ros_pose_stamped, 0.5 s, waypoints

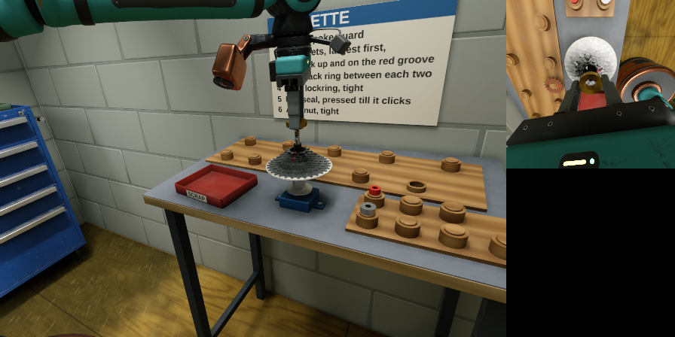R 750 0 194, 0 0 -100, -63 -78 0, 40. Base. Camera 473 -503 351, 30 86 -41, 93 -37 -10
pose: {position: {x: 0.7503, y: 0.0003, z: 0.1935}, orientation: {x: 0.943, y: -0.332, z: 0.002, w: 0.000}}
gripper: {position: 0.0397}
base: {forward: 0.0000, left: 0.0000, turn_left: 0.000}

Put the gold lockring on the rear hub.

pose: {position: {x: 0.7505, y: 0.0009, z: 0.1638}, orientation: {x: 0.994, y: -0.107, z: 0.000, w: -0.001}}
gripper: {position: 0.0293}
base: {forward: -0.0002, left: 0.0000, turn_left: 0.000}
